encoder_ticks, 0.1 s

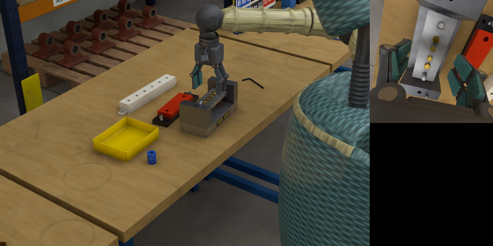R joints 94 46 97 108 96 98 -47, 708 -165 129, 0 0 -100, 94 33 0, 76. Torso joints 559. Base. Camera -605 1041 1051, 66 -55 -51, -65 -76 -3
3117,2570,3150,3275,3137,3165,1515,76,559,0,0,2048

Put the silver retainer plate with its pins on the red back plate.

3103,2573,3137,3281,3122,3146,1515,76,559,0,0,2048
